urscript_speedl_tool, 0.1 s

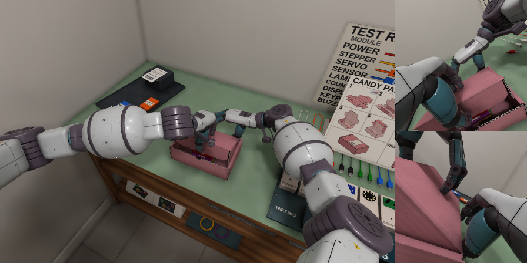R 103 707 667, -46 88 11, -75 -45 48, 57, tips 21 19 154, 30 96 155, 6 96 154. L 35 635 569, 7 99 14, -42 15 -89, 61, tips 21 -17 153, 30 -97 155, 6 -100 155. Base. Camera 1558, 1 72 69, 100 -1 0

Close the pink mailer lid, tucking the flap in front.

speedl(in_tool([0.000, 0.000, 0.000, 0.00, 0.00, 0.00]), a=5) # right
rq_move(135) # right
set_thumb([0.000, 0.000, 0.000]) # right
set_index([0.000, 0.000, 0.000]) # right
set_middle([0.000, 0.000, 0.000]) # right
speedl(in_tool([-0.004, 0.005, 0.006, 0.07, -0.02, 0.01]), a=5) # left
rq_move(149) # left
set_thumb([0.000, 0.013, 0.000]) # left
set_index([0.000, -0.010, 0.001]) # left
set_middle([0.000, -0.009, 0.002]) # left
set_base([0.000, 0.000, 0.00])
